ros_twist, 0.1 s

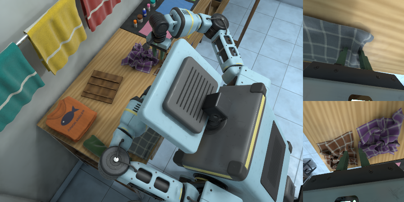R 510 -325 909, 0 0 -100, 99 -10 0, 31. L 406 -43 814, 0 -2 -100, -11 -99 2, 35. Base. Camera 217 372 1811, 21 -43 -88, -91 -41 -2

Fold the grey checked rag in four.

right_twist: {linear: {x: 0.000, y: 0.000, z: 0.000}, angular: {x: 0.00, y: 0.00, z: 0.00}}
right_gripper: {position: 0.031}
left_twist: {linear: {x: 0.003, y: 0.020, z: 0.010}, angular: {x: 0.00, y: 0.00, z: 0.00}}
left_gripper: {position: 0.030}
cmd_vel: {linear: {x: 0.000, y: 0.000}, angular: {z: 0.00}}
